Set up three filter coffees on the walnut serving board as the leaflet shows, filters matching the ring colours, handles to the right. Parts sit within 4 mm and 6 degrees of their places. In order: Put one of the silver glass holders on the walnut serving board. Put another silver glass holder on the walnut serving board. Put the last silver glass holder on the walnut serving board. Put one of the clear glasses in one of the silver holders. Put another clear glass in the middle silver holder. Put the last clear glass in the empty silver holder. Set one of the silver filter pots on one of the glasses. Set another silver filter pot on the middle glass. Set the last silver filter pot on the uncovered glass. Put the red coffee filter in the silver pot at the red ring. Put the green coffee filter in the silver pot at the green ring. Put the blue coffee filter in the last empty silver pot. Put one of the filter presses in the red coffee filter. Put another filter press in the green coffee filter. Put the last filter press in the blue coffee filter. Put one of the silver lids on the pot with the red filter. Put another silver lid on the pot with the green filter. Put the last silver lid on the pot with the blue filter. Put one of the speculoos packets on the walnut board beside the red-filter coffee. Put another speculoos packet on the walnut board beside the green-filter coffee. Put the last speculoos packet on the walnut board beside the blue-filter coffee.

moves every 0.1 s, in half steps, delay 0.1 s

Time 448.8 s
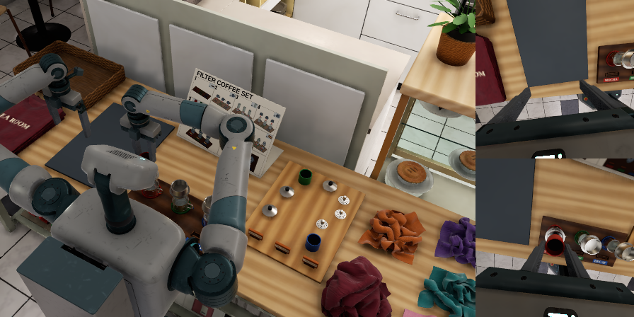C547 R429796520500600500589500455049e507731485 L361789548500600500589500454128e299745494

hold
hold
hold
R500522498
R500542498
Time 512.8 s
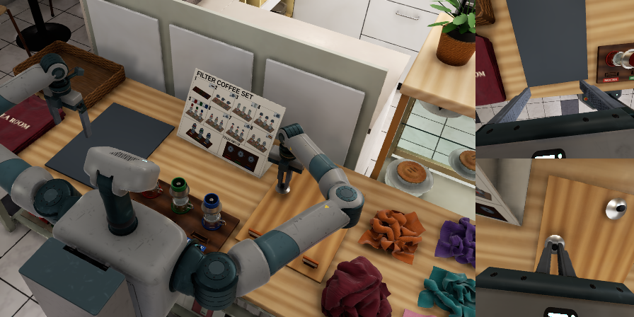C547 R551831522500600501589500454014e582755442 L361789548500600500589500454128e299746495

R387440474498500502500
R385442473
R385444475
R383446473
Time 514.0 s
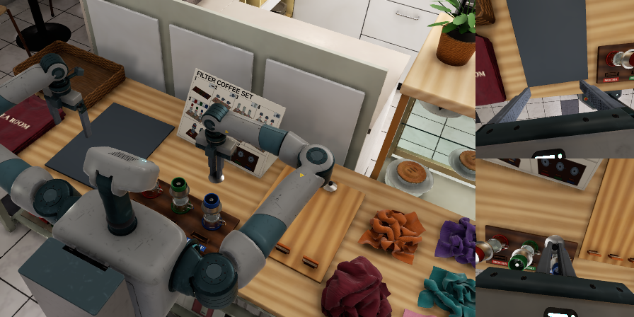C547 R488802509500600500589500454014e560737464 L361789548500600500589500454128e299746495

R379470472
R385480473
R411496478
R442510485
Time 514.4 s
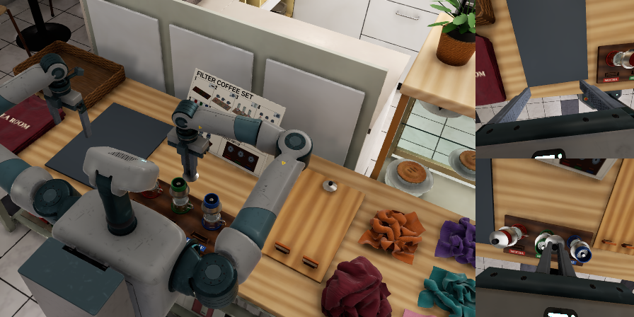C547 R466797505501600500589500454014e545732473 L361789548500600500589500454128e300746495

R473510491
R491506494
hold
hold
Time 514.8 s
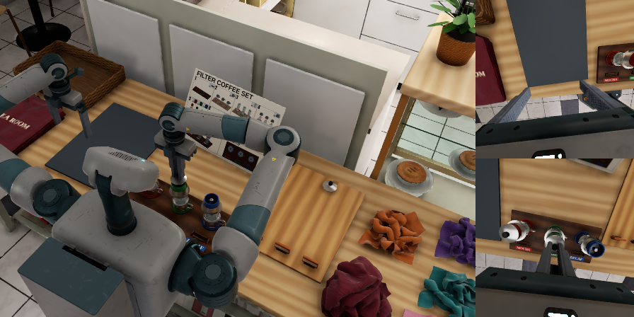C547 R459799503500600500589500454014e539733476 L361789548500600500589500454128e300746495

hold
R500506498
R500514498
R500520498
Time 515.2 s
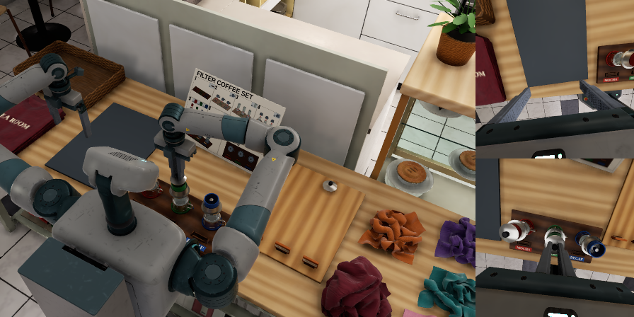C547 R458799503500600500589500454014e539733476 L361789548500600500589500454128e300746495

R500518498
R500514498
R500510498
R503508496
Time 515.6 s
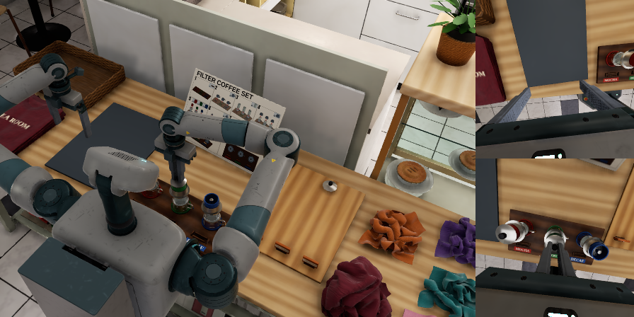C547 R458803503500600500589500454014e539736476 L361789548500600500589500454128e300746495

R503504496500500500514
hold
hold
hold
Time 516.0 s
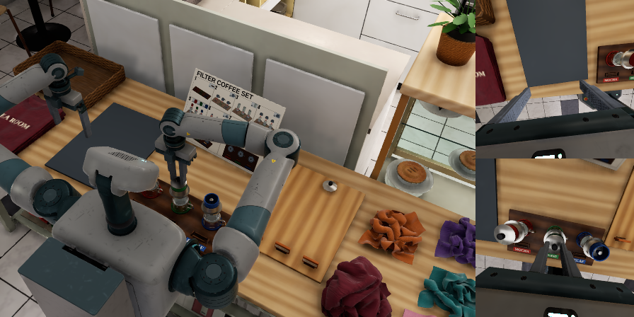C547 R459804503500600500589500454028e539736476 L361789548500600500589500454128e300746495

R500496498
R500482498
R504466499e501474496
R532452504
R563448509502502500500
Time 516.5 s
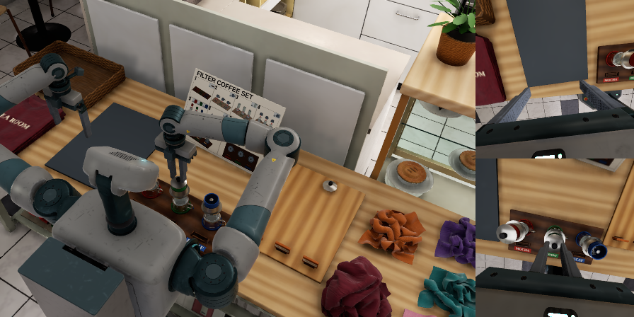C547 R459800503500600500589500454028e539735476 L361789548500600500589500454128e300746495

R597464515500504500500
R615484519500504500507
R624502520500504500500
R626512521500504500500
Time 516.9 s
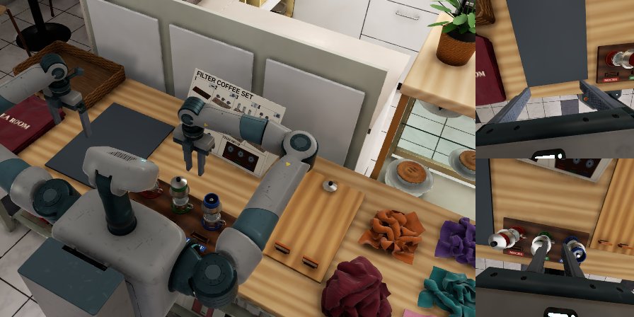C547 R476795507500600500588500453035e550731470 L361789548500600500589500454128e300746495

R626518523500504500500
R624520522500504498500
R624522522500504498500
R624524520500504498500
